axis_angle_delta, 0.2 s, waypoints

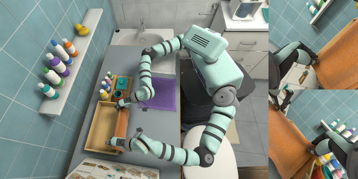R 709 104 905, 51 -1 -86, 86 -2 51, 2, tips 13 33 103, 17 48 106, 4 48 104. L 777 283 908, 48 -16 -86, -82 27 -51, 1, tips 11 -33 105, 17 -44 106, 4 -48 104. Base. Camera 601 454 1693, -1 -50 -86, -97 21 -11

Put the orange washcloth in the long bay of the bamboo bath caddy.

right position: 1.4 -0.5 -0.6; rotation: 0.52 -0.86 0.01 0.6; gripper: 0.0; thumb: 0.1 1.1 -0.4; index: 0.0 -1.2 -0.5; middle: 0.0 -0.3 -0.1
left position: 1.4 -0.5 -0.6; rotation: -0.27 -0.96 -0.01 1.0; gripper: 0.0; thumb: 0.3 -1.9 -0.7; index: -0.1 1.5 -0.6; middle: 0.0 0.3 -0.1
base: 0.0 0.0 0.0
